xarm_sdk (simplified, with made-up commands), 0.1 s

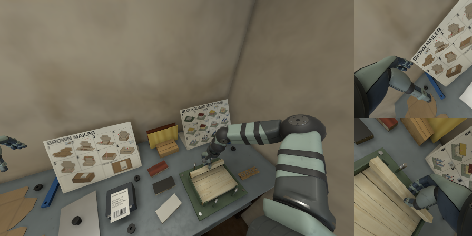R 413 -337 90, -41 -2 -91, 91 0 -41, 13, tips 12 25 104, 20 50 105, 5 50 105, -8 36 47. L 581 403 359, 0 0 -100, -100 0 0, 81, tips 13 10 103, 18 -89 104, 3 -89 105, -11 -90 102. Base. Head -22 37. Camera 134 -34 718, 74 -30 -60, -38 -93 0
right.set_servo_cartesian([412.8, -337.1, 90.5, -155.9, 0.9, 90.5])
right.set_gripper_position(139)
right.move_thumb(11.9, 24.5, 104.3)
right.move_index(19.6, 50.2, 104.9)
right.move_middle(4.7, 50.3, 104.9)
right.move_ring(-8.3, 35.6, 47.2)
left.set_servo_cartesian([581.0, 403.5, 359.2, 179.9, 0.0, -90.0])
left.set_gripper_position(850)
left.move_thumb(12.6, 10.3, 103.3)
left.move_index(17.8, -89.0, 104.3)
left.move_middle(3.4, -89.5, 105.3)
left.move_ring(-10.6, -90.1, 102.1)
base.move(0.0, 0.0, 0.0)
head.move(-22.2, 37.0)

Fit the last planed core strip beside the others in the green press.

right.set_servo_cartesian([406.5, -336.1, 92.2, -146.9, 1.4, 90.7])
right.set_gripper_position(4)
right.move_thumb(13.9, 42.5, 98.3)
right.move_index(18.2, 41.7, 101.8)
right.move_middle(4.4, 41.7, 101.0)
right.move_ring(-8.2, 34.9, 48.0)
left.set_servo_cartesian([582.0, 404.5, 358.2, 179.9, 0.0, -90.0])
